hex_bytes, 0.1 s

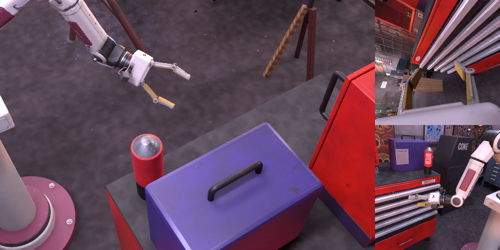R -10 1187 1000, 88 32 -35, -46 77 -44, 100. Camera 2061, 1 81 59, 100 -2 0

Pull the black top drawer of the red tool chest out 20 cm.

7FC82D87881789B895953
